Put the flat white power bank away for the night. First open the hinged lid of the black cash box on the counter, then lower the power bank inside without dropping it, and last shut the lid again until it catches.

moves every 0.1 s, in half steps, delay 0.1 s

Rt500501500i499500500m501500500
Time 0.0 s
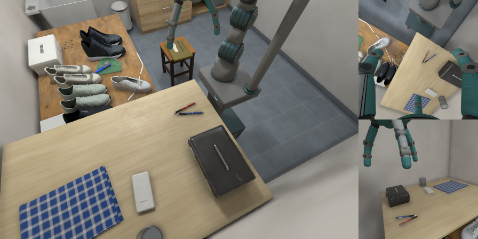C560 R507591397500600500542500409184t500394679i591553679m409553679e576570462

R504504494498504500500t500512500i490494500m510494500
R511514483496510502500
R520524471494514504500t500511499i491495499m509495499
R527532462490520503500t500507499i491495499m509495499
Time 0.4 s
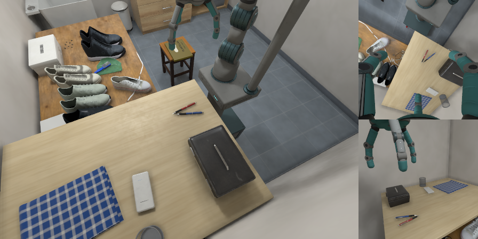C560 R509593395499600498537499407169t500406679i582547679m418547679e577570463

R531534456488524503500t500506500i490495500m510495500
R533536454488526505500t500506500i490494500m510494500
R533538454488526505500t500506500i489494500m511494500
R533538454486524503500t500507500i490494500m510494500
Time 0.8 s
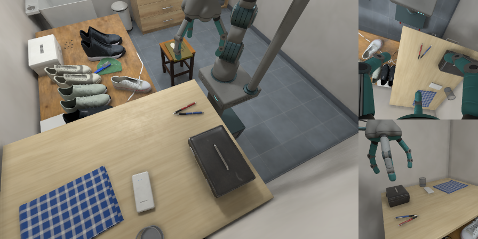C560 R515601384494599490519492402147t500414679i571541679m429541679e580571469

R533538454486524503500t500507500i490494500m510494500
R533538454486526505500t500508500i490494500m510494500
R533540452486526505500t500509500i490494500m510494500
R533538454488526503500t500509500i490494500m510494500
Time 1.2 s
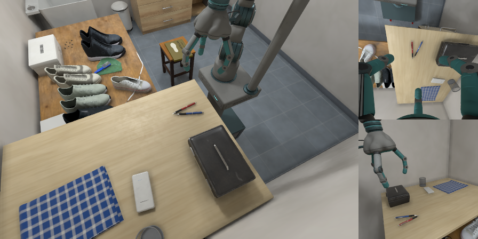C560 R523610373488598483500482402122t500423679i559534679m441534679e580572476

R531538452488524503500t500509500i490494500m510494500
R531538452486524505500t500509500i491495500m509495500
R533538454486526505500t500511500i496497500m504497500
R533538454486526503500t500512500i497498500m503498500
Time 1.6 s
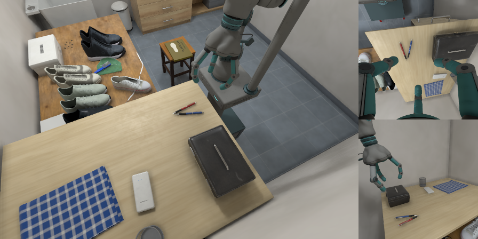C560 R530619363480595477481473405098t500434679i548528679m452528679e577573478

R531540452488524503500t500512500i498499500m502499500
R529540452488524505500t500503500i493496499m507496499
R531540452488524505500t500511498i482490495m518490495
R531538452486524503500t500504499i495497499m505497499
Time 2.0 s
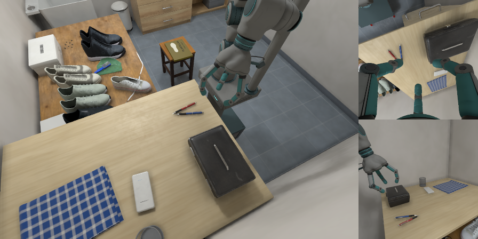C560 R537629350470592473463463415078t500446679i540523678m460523678e573573475

R529538452486526503500t500502500i505503501m495503501
R529540452488526505500
R529540452488524505500
R529540452486524503500
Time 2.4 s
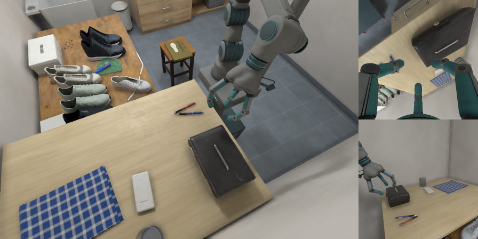C560 R544638339461588471448454428083t500448678i544526679m456526679e572573467

R528538452486524503500
R528540452488524505500
R526538450488526505500
R526538450486526503500
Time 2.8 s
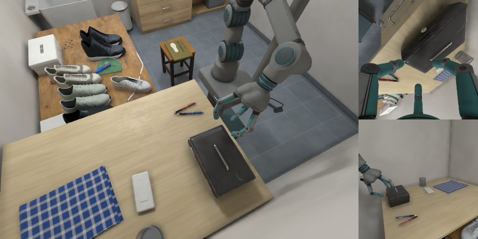C560 R550646328453583472437446445084t500448678i545526679m455526679e574573454

R526538452486524503500
R523538454488522505500
R519532457490520505500
R514526467492516503500
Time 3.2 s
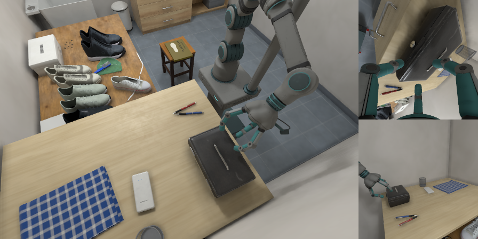C560 R554653319446580474431440460084t500448678i545526679m455526679e577575444

R510518477494510502500
R507512484496506500500
R503504492496504500500
R500502498
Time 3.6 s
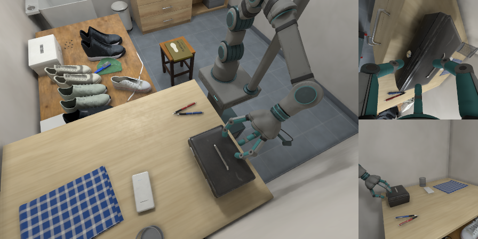C560 R556657314443578475428438468084t500448678i545526679m455526679e580577435

hold
hold
R498500500500500502500
R492506497497500508500
R486512495495498512500
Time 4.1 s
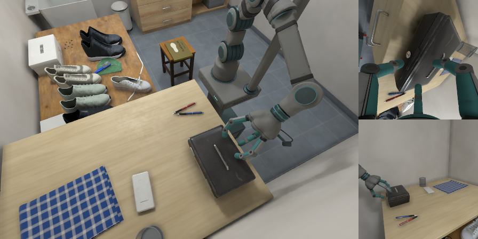C560 R555657313441577475429436470084t500448678i545526679m455526679e580577435

R480512495495498512500
R480506493495500508500
R486494495
R492484497500500500500
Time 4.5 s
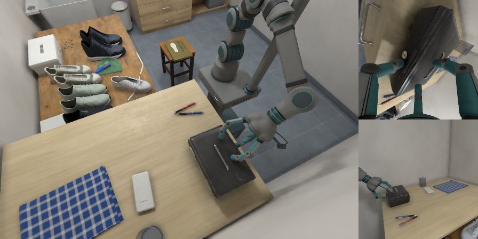C560 R552659312437572472434431471084t500448678i545526679m455526679e580578434

R492478497502500496500t500501500
R490472495503500492500
R482456493505500484500t500506499
R475442488510500477500t500507499
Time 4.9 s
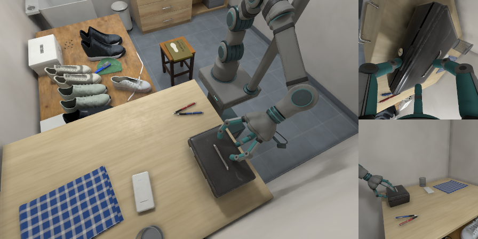C560 R550655312439574473432433470088t500443679i545526679m455526679e579577435

R465432483514500471500t500507499
R457424481514500469500t500507499
R448424476512500469500
R442428474512500471500t500506499
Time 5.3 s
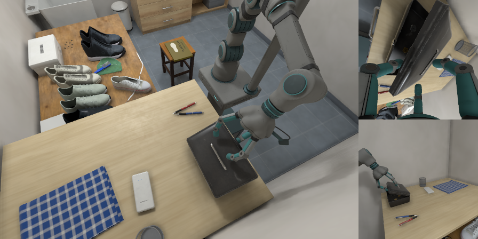C560 R544642309455587480420451465085t500447679i545526679m455526679e577577430

R436434471510500479500t500504500
R430442469507500486500
R426458469
R424476467500502498500t500501500
